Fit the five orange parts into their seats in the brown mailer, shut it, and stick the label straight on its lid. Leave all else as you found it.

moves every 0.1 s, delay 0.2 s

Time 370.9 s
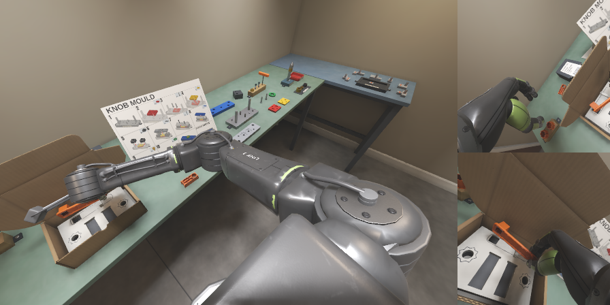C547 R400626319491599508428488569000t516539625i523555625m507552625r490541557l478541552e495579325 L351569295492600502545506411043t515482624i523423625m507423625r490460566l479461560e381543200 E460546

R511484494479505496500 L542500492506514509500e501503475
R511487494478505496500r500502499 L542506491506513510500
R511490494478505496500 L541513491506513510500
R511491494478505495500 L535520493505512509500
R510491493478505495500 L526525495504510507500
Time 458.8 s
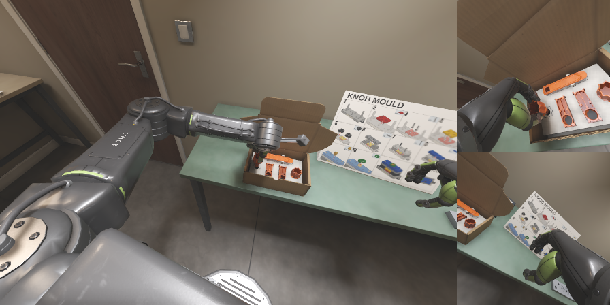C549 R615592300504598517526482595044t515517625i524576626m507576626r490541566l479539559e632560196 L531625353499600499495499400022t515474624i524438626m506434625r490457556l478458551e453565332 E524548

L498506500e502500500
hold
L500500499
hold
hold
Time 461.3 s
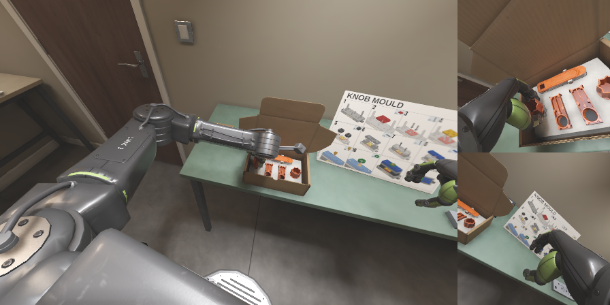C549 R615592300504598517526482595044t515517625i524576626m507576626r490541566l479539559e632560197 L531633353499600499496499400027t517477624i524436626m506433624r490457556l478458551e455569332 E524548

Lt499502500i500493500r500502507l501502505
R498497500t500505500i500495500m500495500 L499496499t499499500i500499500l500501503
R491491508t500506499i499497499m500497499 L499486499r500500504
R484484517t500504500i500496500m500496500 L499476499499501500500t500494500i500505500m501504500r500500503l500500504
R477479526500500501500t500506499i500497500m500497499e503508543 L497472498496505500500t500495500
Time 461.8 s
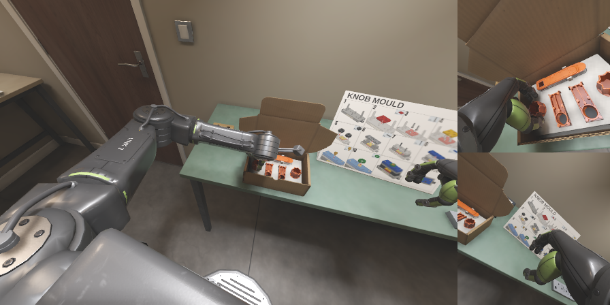C549 R615591300504598517526482595039t515520625i524574626m507574626r490541566l479539559e632560197 L531634353498600499496499400042t515482624i524425625m506425625r490460563l478460556e455570332 E524548

R472475531t500499500i500501500m499500500 L495475496493511502500t500496500i500504500m500505500
R469475533500500501500t500499500i500499500m499500500 L493483493489518503500t500497500i500505500m500505500e486483502
R468478534i500501500 L492491491486523504500t500497500i500505500m500505500
R467482535500499501500i500499500 L491496490484526504500t500497500i500505500m500505500
R467484535m501500500 L491498489484528503500t500497500i500505500m500505500
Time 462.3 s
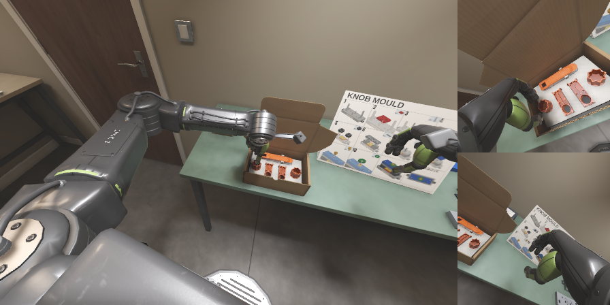C549 R603581314502598517526483595034t515523624i524572625m506572625r490541566l479539559e632564221 L529623350495599489480488403031t515477624i524431625m506431625r490460566l478461560e449562333 E524548

R468486536500500501500 L490498489485529501500t500497500i500505500m500505500
R467487536500500501500 L489498488486529498500t500496500i500505500m500505500
R467488536 L488498488488529493500t500496500i500505500m500505500
R467489536501500501500 L486497488490529489500t500496500i500505500m500505500
R467489536e473489537 L485497490493528485500t500496500i500505500m500505500
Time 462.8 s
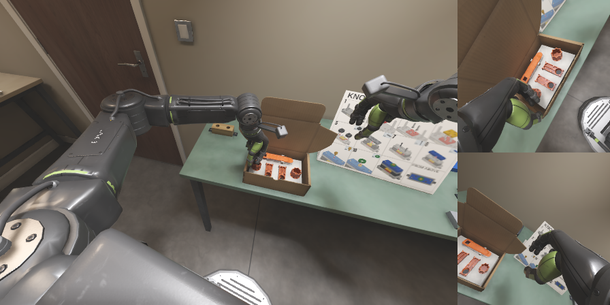C549 R584572336500599516526484595034t515522624i524571625m507572625r490541566l479539559e623562249 L524621343480592468432463437016t515471624i524440625m506440625r490460566l478461560e442561332 E524548

R467489535500500501500e471488534 L485496493497527482500t499496500i500505500m500505500
R468488535500499501500e468487533 L487495501501524479500t499496500i500506500m500505500
R471490535501499501500 L492494510505521476500t500496500m500504500
R482503528501500501500 L496496515511517476500t500496500m500503500
R493512520 L499496516515513476500t500495500
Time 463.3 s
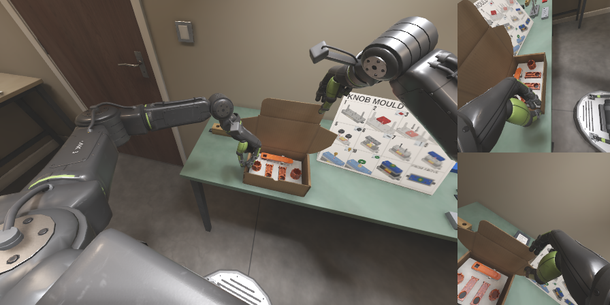C549 R566567356498599516525485596034t515522624i524571625m507572625r490541566l479539559e607556270 L517620341495595470403489480003t515465624i524447626m506447625r490460566l478461560e427567326 E524548

R500512509 L501500514517510477500t500496500
L502504512516507480500t500495500
L502512508512504486500t500498499i499502499m500501499
L501519504507502492500t501492497i498505498m499504498r500500499l501500499e499514494
R501499499 L501515501t501491496m499505497r500500497l501500497
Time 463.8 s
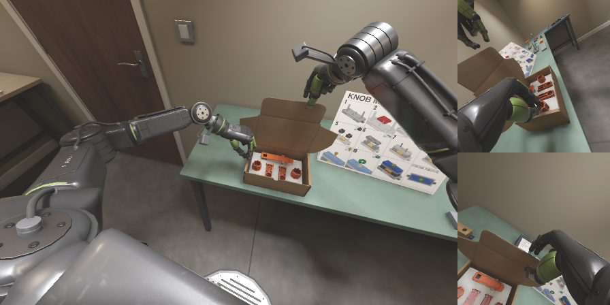C549 R563571364497599516526485595034t515522624i524571625m507572625r490541566l479539559e600556275 L519620350531595494405531502000t515460625i524449626m506449626r490460566l478461560e417577319 E524548

L501507499501500499500t500496499i500502499m500502499
Lr500500497l500500497
Lr500500497l500500498
L500499499r500499498l500499498
L500499499
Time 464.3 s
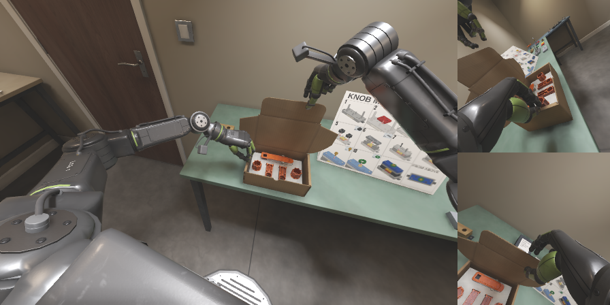C549 R563571364497599516526485595034t515522624i524571625m507572625r490541566l479539559e600556275 L519625352536593498407536505000t515459624i524450625m506450625r490460562l479460556e416581317 E524548

hold
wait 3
R502499497 L502498498
L503498498
R502499498 L502499498
hold
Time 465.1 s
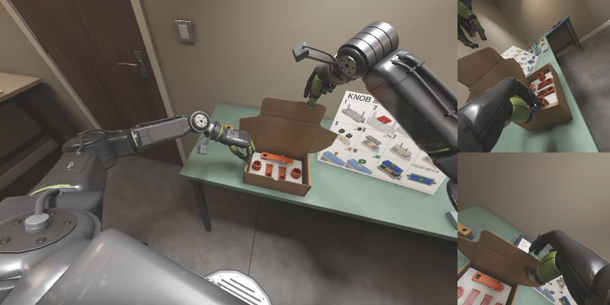C549 R563571363497599517526485595034t515522624i524571625m507572625r490541566l479539559e601556275 L519625352536593498407536505000t515459624i524450625m506450625r490459561l478459555e416581317 E524548

hold
R500507502500500501500 L500503500501500501500
R500515506499500501500 L500507501501499502500
R501518507499500501500 L500507500
R501516507499500501500 L500504499
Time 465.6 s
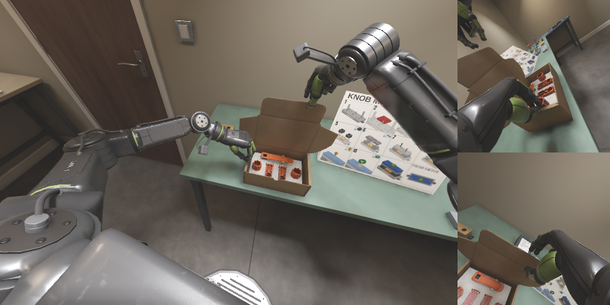C549 R563571364497599517526485595034t515522624i524571625m507572625r490541566l479539559e601557275 L519626352536593498407536505000t515459624i524450625m506450625r490459561l478459555e417581317 E524548

R500510503
R500503500500500501500
L501501498
Rt500505500i500495500m500495500
hold
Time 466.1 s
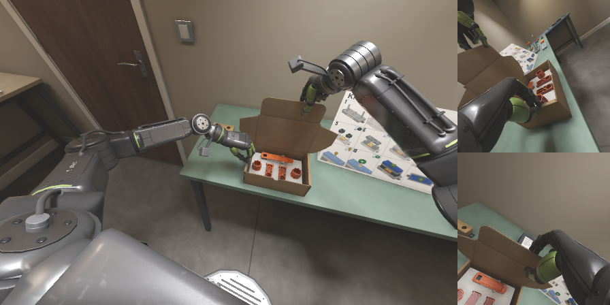C549 R563579367495599515526487596034t515522624i524571625m507572625r490541566l479539559e599561276 L519628352534594499406534504000t515459624i524450625m506450625r490459561l478459555e417581317 E524548

Ri500495500m500495500
Rt500504500i500495500m500495500
Rt500504500i500495500m500495500
Rt500504500i500495500m500495500
Rt500504500i500495500m500495500
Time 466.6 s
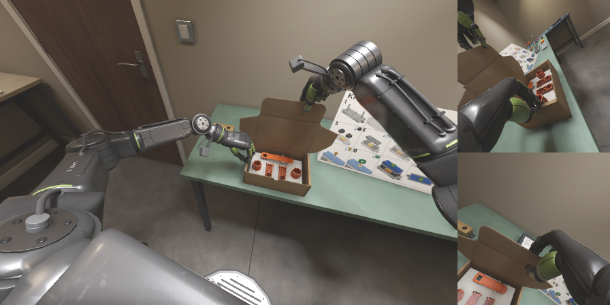C549 R563579367495599515526487596023t515528624i524565625m507566625r490541566l479539559e599561276 L519628352534594499406534504000t515459624i524450625m506450624r490459561l478459555e417582317 E524548

Rt500504500i500495500m500495500
Rt500504500i500495500m500495500
Rt500504500i500494500m500495500
R501499498t500504500i500494500m500495500
Rt500504500i500495500m500495500
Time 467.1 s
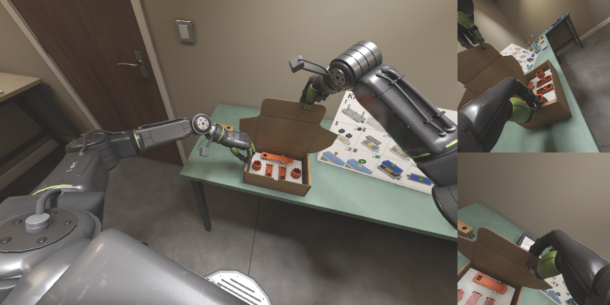C549 R563579367495599515526487596009t515534624i524557626m507558625r490541566l479539559e599561276 L519628352534594499406534504000t515459624i524450625m506451624r490459561l478459555e417582317 E524548

Rt500504500m500496500 Lt501492497i499504499m499503499
Rt500502499i499497499m499499499 Lt502487495i498506498m499506498r500499498l500500499
Rt500508497i498495498m499497498r500500498l500500499 Ll500499498
Rt501513495i498493497m499495497r500500497l501500497 L500501499r500499497
Rt501514495i498493497m500494497 Lm500505497l500499498
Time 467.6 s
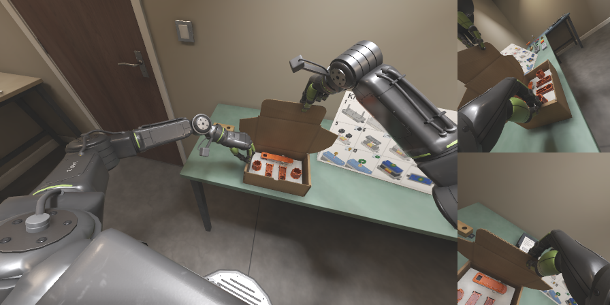C549 R563579367495599515526487596000t515537625i524552626m506553625r490541566l478539559e599561276 L519628352534594499406534504000t515458623i524451625m506451624r490459560l478459554e417582318 E524548

Rt501514495i498492497m500494497r500500497l501501497 Lr500499498l500500498
Rr500500497
R500499497501500499500l500500498 Lr499499499
R499499493507500498500r500500497l500500498
R498500489514500496500
R497501486518500495500r500501497l500501498 L501500498r500500499
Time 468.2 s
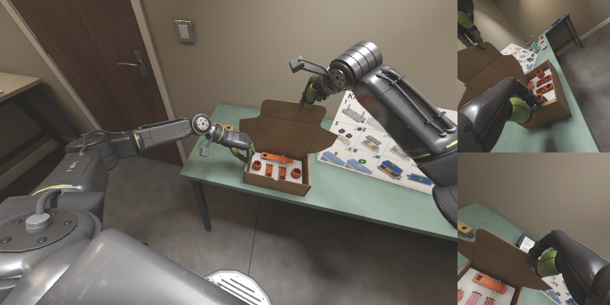C549 R563579367495599515526486596000t515538624i524551626m507552625r490540561l479540555e599561276 L519629352534594499406534504000t515458624i524451625m506452624r490457557l478459551e417582317 E524548

R497501485518500495500e517515483
R497501486517500496500
R497502487517499496500r499501498l500501499
R497502487518499495500
R497503488518500495500
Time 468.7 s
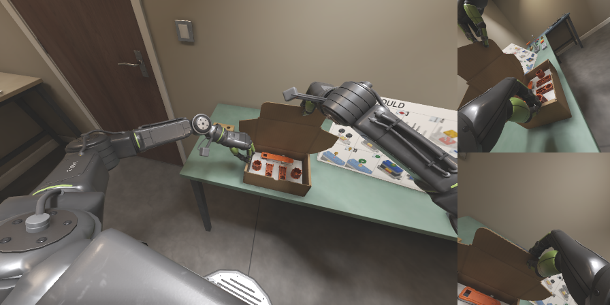C549 R562579363503591541524459588000t515539624i524552626m507552625r491541558l479541552e608569268 L519628352534594499406534504000t515458623i524451625m506452624r490457556l478459551e417582317 E524548

R497504489518500495500
R497504489518500495500
R498505489517500495500
R498505489518500495500e500521486
R498507490518500495500e499521485
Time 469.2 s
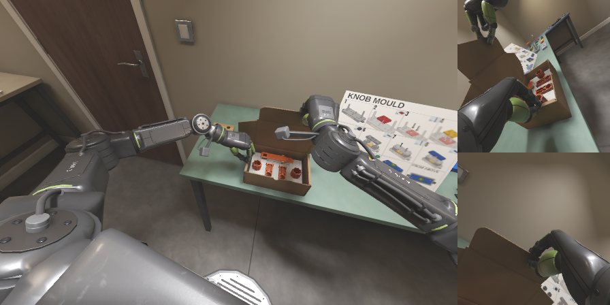C549 R560580357510569571518428567000t515538624i524553626m507552625r490542556l478542551e610581260 L519628352534594499406534504000t515458623i524451625m506452624r490457556l478459551e417582318 E524548

R498509490518500495500e497523485
R498511490518500495500e495523486
R498514490518500495500t501512496m499493496r500501499l500500499e494523486
R499519492518500495500e492522488
R499525494516500495500e490520491
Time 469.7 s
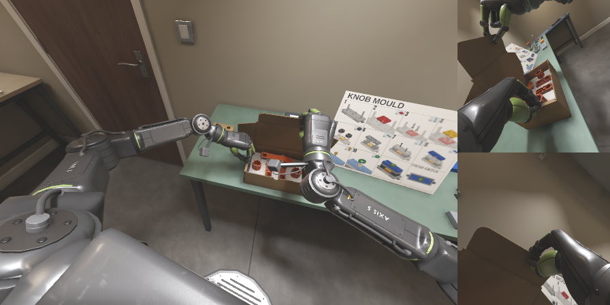C549 R559583352515541590511409540000t515539624i525555627m507553626r490542556l478542551e610593252 L519628353534594499406534504000t515458623i524451625m506452624r490457556l478459551e417582318 E524548

R499526496512500496500i497488496m499492496e490515494
R500523497508500497500t501508498i498492497m499494497
R500518498t500503499i499498499m500498499
R500514499502501499500t500499500i500502500m500501500
R500511499t500498499i500504500m500503500 L500500499
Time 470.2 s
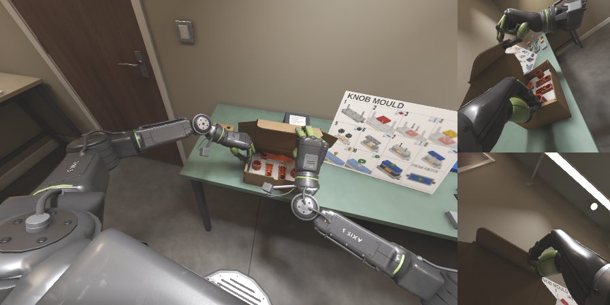C549 R558591349516516597505401516000t515540624i524553626m507553625r490543555l478542550e606602247 L519629353534594499406534504000t515458624i524451625m506452624r490457556l478459551e418582318 E524548

R500511499501500500500t501500500i500501500m499500500
R501511500501500500500t500498500i500501500m500501500
R501511502t500493500i500506499m500506499r500499501l500500501
R502511503t500492500i500512499m500509498r500497503l501498503
R502510503500501500500t500496501i499507498m499506499r500498506l501498505
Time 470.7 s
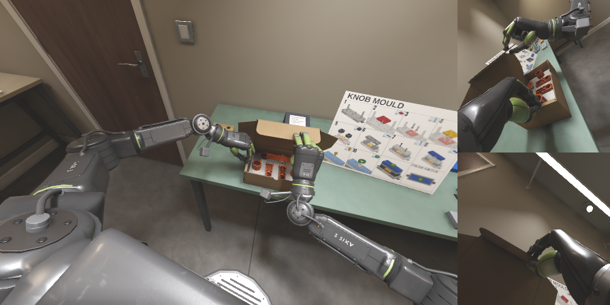C549 R558597348516511598503401511005t515538624i524558627m507558626r490543555l478542550e604604246 L519629353534594499406534504000t515458624i524451625m506452624r490457556l478459551e418582318 E524548

R502510503t500494501i499507498m499506499r500499504l500499503
R502509503500500499500i499503498r500500506l500499505
R502507502t500496500r500501504
R502503502500501500500i499498499m500498499r500500504l501499504
Ri499496500m500496499l501500502
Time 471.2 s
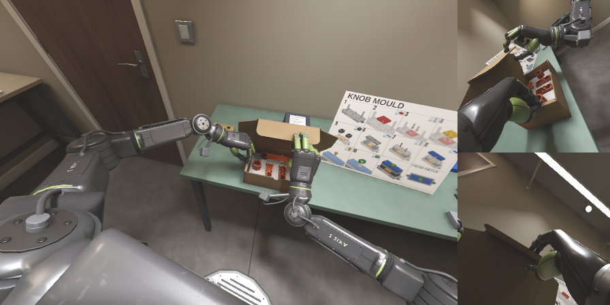C549 R558602349517510598503401510027t515530624i524571625m506571625r490540561l478540555e602606247 L519629353534594499406534504000t515458623i524451625m506452624r490457556l478459551e418582318 E524548

R502501501i500495500m500495499
Ri500495500m500494500r500500501
Rt500501500i500502500m500499500
R503505502t500497500i500499500m500498500
R503508504500500500500t500495500i500501501m500501500
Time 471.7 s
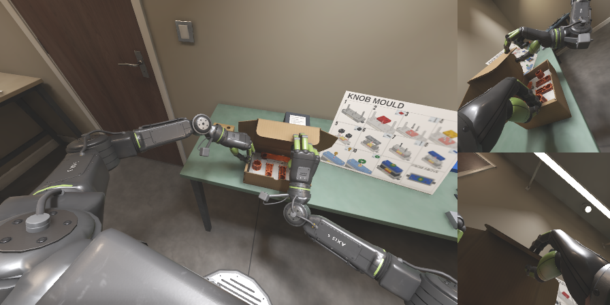C549 R558603349517509598503400509029t515527624i523571625m506571625r490540566l479539559e602606247 L519629353534594499406534504000t515458623i524451625m506452624r490457556l478459551e418582318 E524548

R503510505t500495500i501499501
R503511505501501500500t500495500i501502501m500501500
R503512506501501499500t500496500
R503510505
R501500495500501500500i500499499
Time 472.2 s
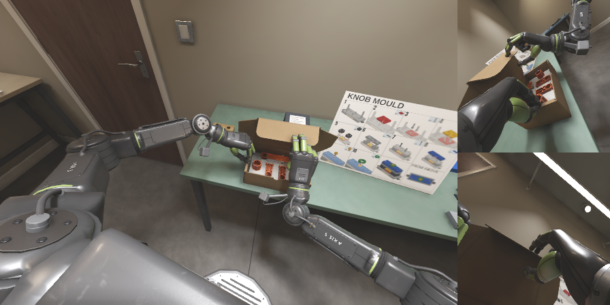C549 R558606351516508598502400508036t515522624i524574626m506574626r490540566l479539560e600607248 L519629353534594499406534504000t515458623i524451625m506452624r490457556l478459551e418582318 E524548

R498490484i499498499e508498494 L500498499
R496483477m500496499 L500487499
R496479472m500498499 L500475498500499500500m499504498
R496476465498500501500t500505500i500497500m500497499r500500499l500500499 L497469496499495500500t500496498i499499500m500498500r500501502l501500501
R499474460494500503500t501509499i500496500m500496499r500500497l500500498 L493470493497489501500t500510500i501488501m501486501r500501503l501501503
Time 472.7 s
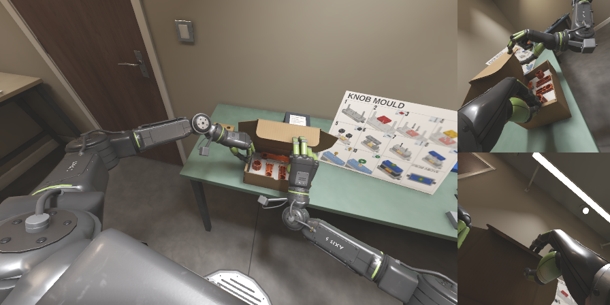C549 R557604346517507598502400507041t515519624i524575625m506575626r490540566l479539560e602606245 L519627352534594499406534504000t515458623i524451625m506452624r490457556l478459551e417581318 E524548

R512475466486501507500t501509498i500496499m500496499l501500497e525487475 L488471491495482502500t500519501i500482500m500483500r500502508l501502507e478474495
R524478478479500510500t500499500i500499500m500499500r500500501l500500501e529478479 L486472490493477502500t500519501i500482500m500481501r500501505
R530480491476500511500m500500501e529471486 L487472494492474501500
R532480500475500512500e527466493 L488471499492473501500r500500502l500500502
R532482509475499512500e524461500 L490470506492472501500i500498500
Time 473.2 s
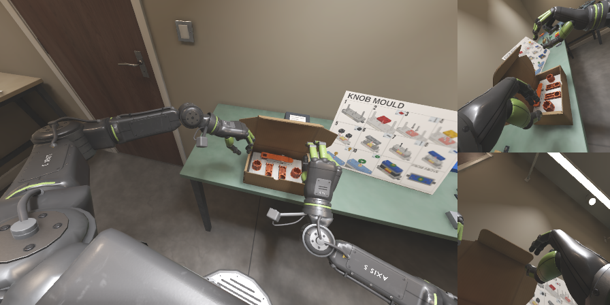C549 R561593329516529595511404527028t516527623i523570625m506571624r490540564l479539558e614601233 L514611349532595500408531478023t515473624i524434625m506434625r490459563l479461557e408569316 E524548

R531487515475499512500e520459505 L492471511491473501500r500500502
R532489520474500512500 L494473516491473501500r500500502
R532492524473500512500 L497475522491472501500
R531496528473500513500 L500478527491471501500
R530500531472500514500 L502483530491471502500
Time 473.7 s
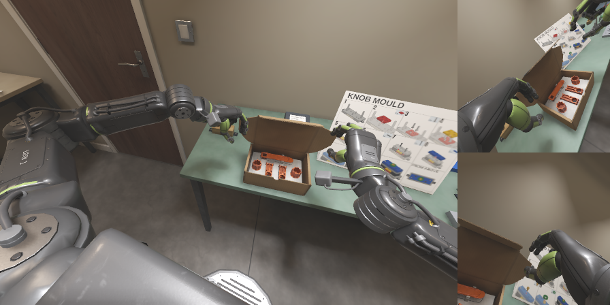C549 R578586335505571571529431567034t515523624i524571625m506571625r490540566l478539560e626580234 L509596353530595500430522432034t515478624i524429626m506428625r490459565l478461559e404562315 E524548

R528502531472500514500 L503488532491471502500
R525504529474500513500 L504493532492472501500
R519508526478500511500 L504499528493476501500
R511513521485499507500e485491527 L506507521495485501500
R504515514492500503500 L506512514498492501500
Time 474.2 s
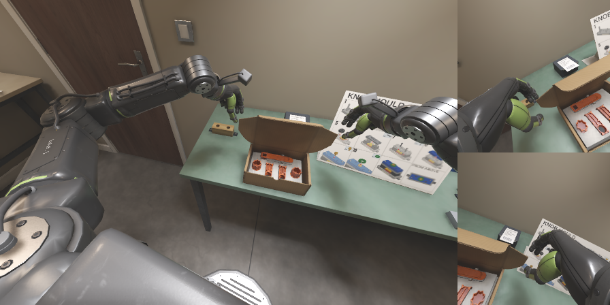C549 R592586348486594531540476589034t515523624i524571625m506571625r490540566l478539560e624564247 L509589369527596499470508405034t515478624i524429626m506428625r490459566l478461559e418560324 E524548

R502510507497501501500 L504509506499496501500
R500504501 L502503501
R500500499500500500500
hold
L500500499
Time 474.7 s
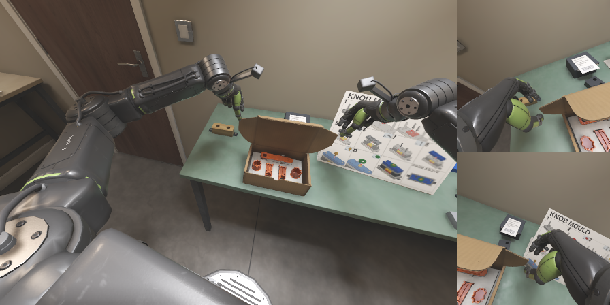C549 R596593356476596512540499591034t515523624i524571625m506571625r490540566l478539560e619563255 L512593378526597498491500400034t515478624i524429626m506428625r490459566l478461559e426562327 E524548

hold
hold
hold
hold
hold
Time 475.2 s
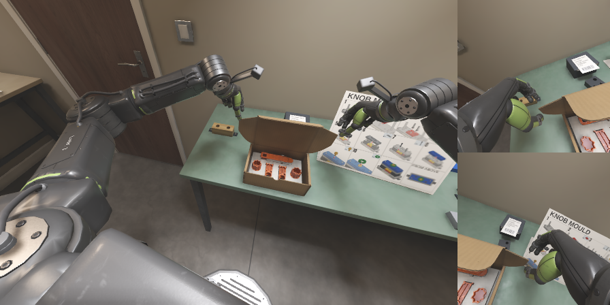C549 R596593357477597512540499592034t515523624i524571625m506571625r490540566l478539560e619563256 L512593378526597498491501400034t515478624i524429626m506428625r490459566l478461559e426562327 E524548

R500499499 L499498499
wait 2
R498506500 L501505499500498500500
R496512501499501501500 L503512499499498500500
R496515502498501501500 L504516499498498500500
R496515503498501500500 L504515499498498500500
R496515503499501500500 L504515498499497500500
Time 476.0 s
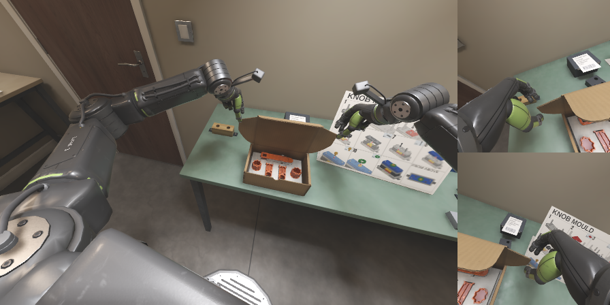C549 R595596357476596511541500591034t515523624i524571625m506571625r490540566l478539560e618564257 L512596378526597498493500400034t515478624i524429626m506428625r490459566l478461559e427563327 E524548

R496513502499501501500 L504513499e507503502
R498507500 L502507499499499500500
R499501499
L500498498
Rt500504500i500495500m500495500 Lt500496501i500506500m500505500
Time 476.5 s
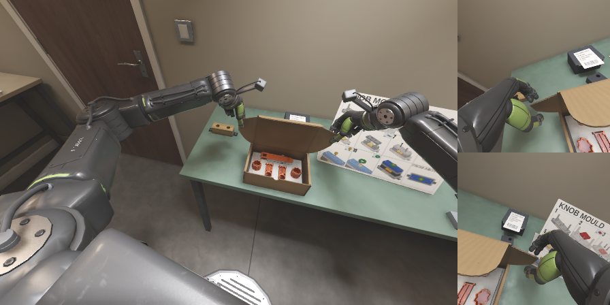C549 R594603359475596509542503591034t515523624i524571625m506571625r490540566l478539560e616567258 L514603378526597496497497400034t515478624i524429626m506428625r490459566l478461559e429565327 E524548

hold
Rt500504500i500495500m500495500 L500499499t500496500i500506500m500505500
Rt500503500i500495500m500495500 Lt500494500i500506500m500505500
Rt500503500i500495500m500495500 Li500506500m500505500
Rt500503500i500495500m500495500 Lt499495500i500506500m500505500
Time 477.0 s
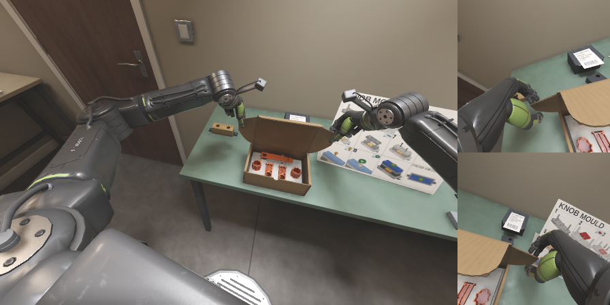C549 R593603359475596509542503591025t515526624i524566625m506566625r490540566l478539560e616567259 L514603378526597496497497400025t516474625i524434626m506433625r490459566l478461559e429565328 E524548

Rt500504500i500495500m500495500 Lt499495500i500506500m500505500
Rt500504500i500495500m500495500 Lt500495500i500506500m500505500
Rt500504500i500495500m500495500 Lt500495500i500506500m500506500
Rt500504500i500495500m500494500 Lt500494500i500506500m500506500
Rt500504500i500494500m500494500 Lt500494500m500506500
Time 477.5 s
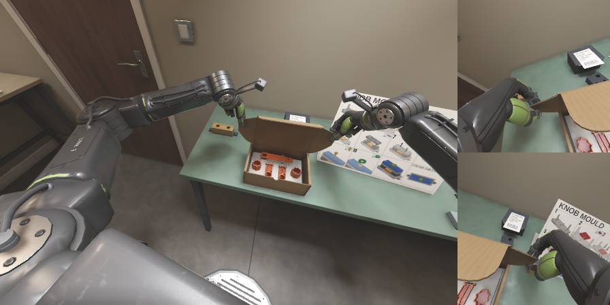C549 R593603359475596509542503591011t515532624i524558626m506558626r490540566l478539560e616567259 L514603378526597496497497400007t515465625i524445626m506442626r490459566l478461559e429565328 E524548

Rt500504500i500495499m500495499 Lt500494499m500501499
Rt500504500i500496499m500500499 Lt501495498i499504498m500503498
Rt500502499m500498498 Lt501491497i498505498m499505497r500500498l501500499
Rt500506498i499498499m500495498r500500499l501500499 Lt501488495i498507497m499507496r500500497l501500497
Rt501509496i498495498m499492497r500500497l501500497 Lm499507497
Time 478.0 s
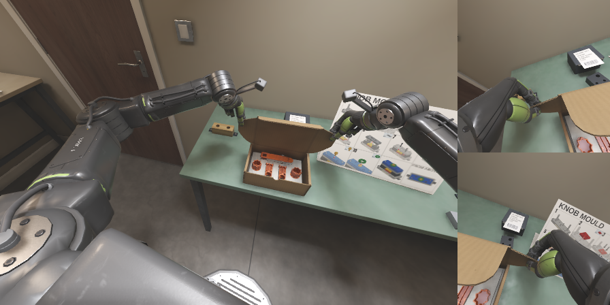C549 R594603359475596509542503591001t515536625i524551625m506553626r490540566l478539560e616567259 L514603378526597496497497400000t515462625i524449626m507444626r490459566l478461559e429565328 E524548

Rt501510496 Lt502488496r500500497l501500497
Rt501510497r500500497l501500497 Lr500500497
R500499498r500500497l501501497 Ll500500498
Lr500500497l500500498
Rr500500497l500500498
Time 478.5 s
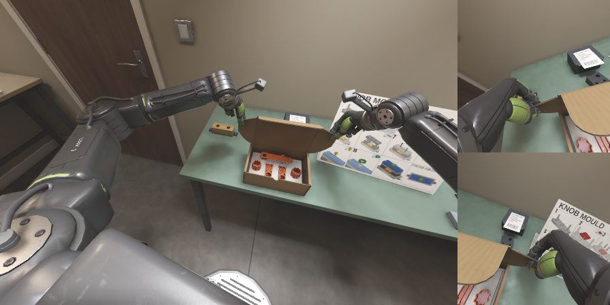C549 R593603359475596509542503591000t515537624i523550625m506552625r490540562l479539556e616567258 L514603378526597496496497400000t515462624i524450625m506446625r490460561l479461555e429565328 E524548

R500499498500501500500l500500498 L500499498500499500500r500499497l500499498
R499499494500507501500r500501497l500500498 L499499495500493499500
R497500490500514503500 L499499490499487497500
R496500488499517504500 L499499488498484497500r500499498l500499499
R495500488499517505500t501510497r499501499l500501499e501499499 L499499488498484497500
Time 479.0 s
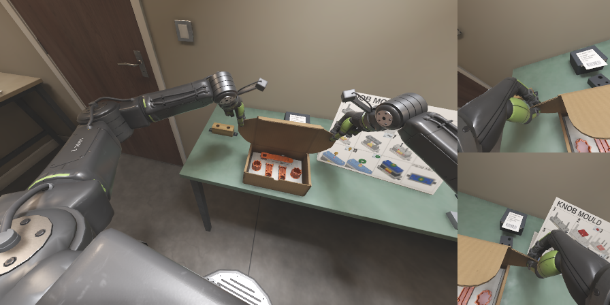C549 R593603358475596510546503589000t515537624i523550625m506552625r490540559l479540553e616567258 L514604377527596497501497400000t515462624i524450625m506446625r490459558l479460552e429565327 E524548

R494500489500517505500 L501499488498484496500
R492500490500517504500 L502500488498484496500t503487496r499499499l500499499
R490500491500517505500m500493497r500501499l500501499 L504500487498484496500
R488500491500516505500 L505500486498484496500
R486501491500515505500 L507500485498484495500
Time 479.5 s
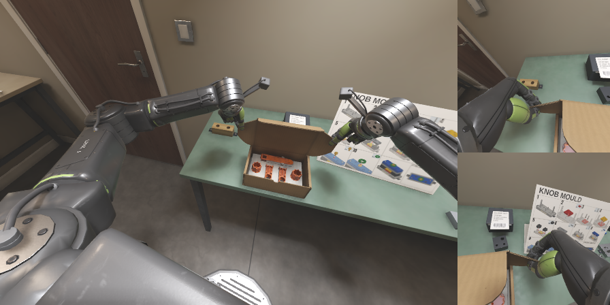C549 R591603352472594519574508567000t513537624i523549624m506553626r490542557l478541552e617568257 L514604372533594504533492406000t513461624i524450625m506445626r490458556l478458551e431567328 E524548

R485501491501515506500 L509501484498485494500e516503503
R482502491502513507500 L512502483499487493500
R479503490503511507500 L514503481499489493500
R477504492503511507500t502510497i499494498m500497499r500501500 L516504481499489493500
R476505494503510506500 L518505483501489493500
